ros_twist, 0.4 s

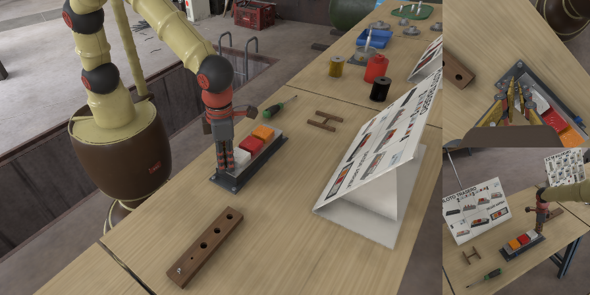R 616 -24 64, 1 0 -100, -73 69 0, 8. Base. Camera 1005 -461 628, -51 56 -65, 78 62 -8

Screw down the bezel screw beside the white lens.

twist: {linear: {x: -0.003, y: 0.007, z: 0.000}, angular: {x: 0.01, y: 0.00, z: -1.30}}
gripper: {position: 0.013}
cmd_vel: {linear: {x: 0.000, y: 0.000}, angular: {z: 0.000}}
